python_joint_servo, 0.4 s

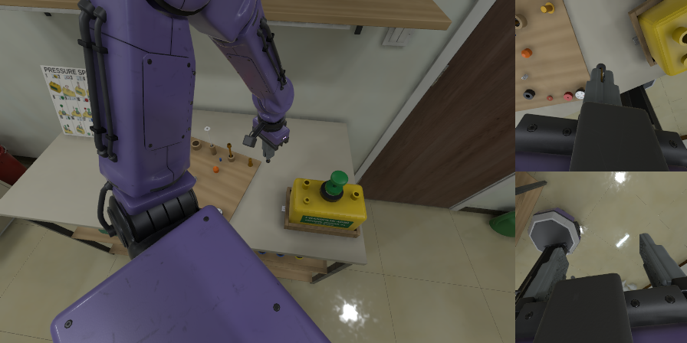R joints 153 6 -54 79 48 -96 -26, 416 -569 465, 0 0 -100, 0 -100 0, 94. L joints 161 5 -14 127 8 -38 -4, 393 332 246, 1 1 -100, -1 -100 -1, 3. Torso joints 822. Base. Head 48 56. Camera 97 53 746, 37 42 -83, 74 -67 0
right.servo_j([2.664, 0.101, -0.940, 1.381, 0.835, -1.674, -0.456])
right.gripper.move(0.094)
left.servo_j([2.805, 0.088, -0.237, 2.221, 0.145, -0.656, -0.072])
left.gripper.move(0.003)
torso.move(0.822)
base.move(0.000, 0.000, 0.000)
head.move(0.839, 0.977)

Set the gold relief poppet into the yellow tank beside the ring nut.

right.servo_j([2.663, 0.102, -0.940, 1.380, 0.836, -1.676, -0.455])
left.servo_j([2.731, -0.019, 0.036, 2.091, 0.201, -0.738, 0.008])
left.gripper.move(0.000)
